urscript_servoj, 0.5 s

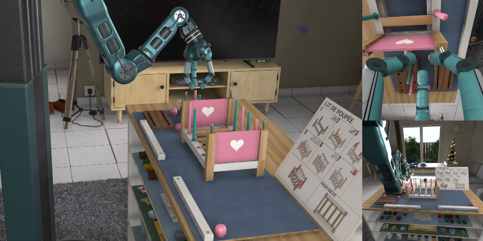R joints -30 18 118 -29 -102 -150, 454 148 224, 2 -2 -100, -97 26 -3, 25, tips 0 -21 152, 18 10 153, -18 10 152. Torso joints 745. Base. Camera 466 -1671 795, -3 93 -36, 100 5 4
servoj([-0.5172, 0.3126, 2.0541, -0.5063, -1.7845, -2.6266])
rq_move(212)
set_thumb([0.000, -0.021, 0.152])
set_index([0.018, 0.010, 0.153])
set_middle([-0.018, 0.010, 0.152])
set_torso([0.745])
set_base([0.000, 0.000, 0.0000])

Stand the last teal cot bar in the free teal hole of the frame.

servoj([-0.7709, 0.4295, 1.8183, -0.4941, -1.7018, -2.5387])
rq_move(211)
set_base([0.000, 0.000, -0.0001])
